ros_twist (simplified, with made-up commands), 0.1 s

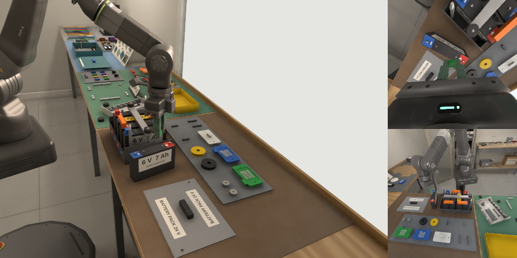R 410 -393 1007, 0 0 -100, 86 50 0, 17. Base. Camera -27 -1010 1433, 60 64 -48, 75 -66 8

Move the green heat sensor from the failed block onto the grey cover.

twist: {linear: {x: -0.013, y: -0.230, z: -0.121}, angular: {x: 0.00, y: 0.01, z: -1.05}}
gripper: {position: 0.000}
cmd_vel: {linear: {x: 0.000, y: 0.000}, angular: {z: 0.00}}
